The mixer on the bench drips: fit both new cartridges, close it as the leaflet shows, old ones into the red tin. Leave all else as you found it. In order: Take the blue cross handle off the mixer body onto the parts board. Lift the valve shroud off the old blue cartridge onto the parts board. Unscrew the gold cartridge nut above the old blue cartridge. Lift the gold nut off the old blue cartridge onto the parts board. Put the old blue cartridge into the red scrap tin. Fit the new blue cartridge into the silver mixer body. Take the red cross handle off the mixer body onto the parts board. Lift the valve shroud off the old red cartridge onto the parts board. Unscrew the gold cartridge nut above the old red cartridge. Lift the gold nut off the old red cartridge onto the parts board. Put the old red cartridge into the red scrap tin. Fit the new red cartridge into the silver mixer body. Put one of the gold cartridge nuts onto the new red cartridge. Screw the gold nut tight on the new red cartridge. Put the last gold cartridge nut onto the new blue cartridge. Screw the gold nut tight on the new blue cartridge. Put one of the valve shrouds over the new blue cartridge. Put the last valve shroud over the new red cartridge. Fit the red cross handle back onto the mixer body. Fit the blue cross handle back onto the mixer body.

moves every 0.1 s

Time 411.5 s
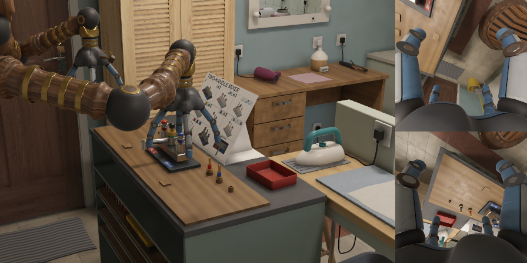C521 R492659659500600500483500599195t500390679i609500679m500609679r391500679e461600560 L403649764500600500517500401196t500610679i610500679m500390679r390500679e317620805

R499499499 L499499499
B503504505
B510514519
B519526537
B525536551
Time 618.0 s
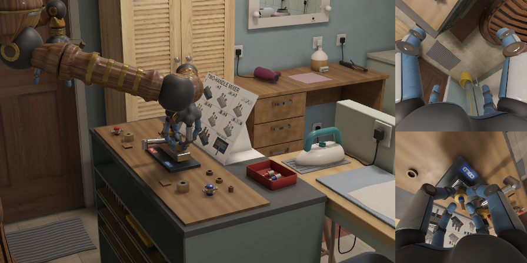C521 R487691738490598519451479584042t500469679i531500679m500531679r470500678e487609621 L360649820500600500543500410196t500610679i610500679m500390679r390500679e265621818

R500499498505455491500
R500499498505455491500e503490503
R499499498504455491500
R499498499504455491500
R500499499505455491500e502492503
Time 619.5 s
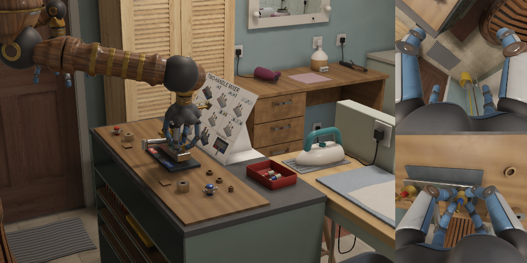C521 R487694739492598516472513405032t500474679i526500679m500526679r473500678e490597627 L360649820500600500543500410196t500610679i610500679m500390679r390500679e265621818

Rt500499500i495500500m500495500r504500500
Rt500499500i499500500m500495500r504500501
Rt500502499i498500499m500498499r501500500
R499500499500502500500t500507497i492501496m500493496r506501496
R500500499499509501500t500512495i484501492m500487492r513500492
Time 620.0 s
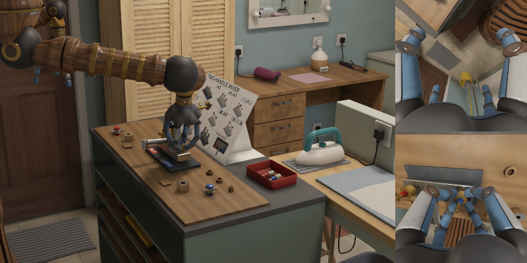C521 R487694739492598516469513406029t500475679i524499679m500523679r476500678e490597627 L360649820500600500543500410196t500610679i610500679m500390679r390500679e265621818

R500499499499518503500m500487493
R499499499498530505500i486501493r512500494e499506501
R499499498497539506500i485500492m500485492r513499493
R499499498497543507500t500511494i483500491m500483491r515499492e499506501
R499499499497545507500t500512494i481500491m500481490r517499491
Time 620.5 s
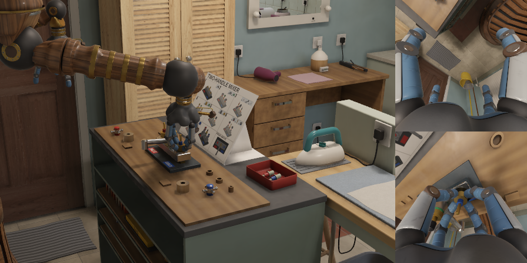C521 R487694739493598516421504439027t500476678i523500678m500523679r476500678e490600626 L360649820500600500543500410196t500610679i610500679m500390679r390500679e265621818

R499499499496545507500
R499499499497545508500e498508501
R499499499497545508500i482499490
R499499498497545508500
R499499499497546508500e498509500
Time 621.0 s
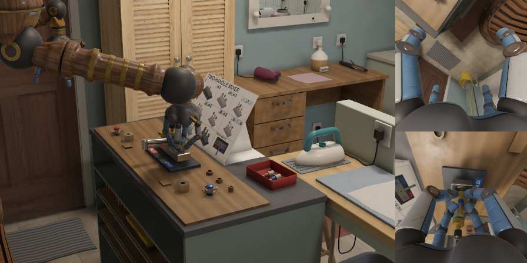C521 R487694739493598516406488531026t500477678i523501679m500524679r476500678e489605625 L360649820500600500543500410196t500610679i610500679m500390679r390500679e265621818

R499499499497546508500m500480489r518499491
R499499499497545508500
R499500499497545508500e497510501
R499500499497545508500
R499500499497545508500
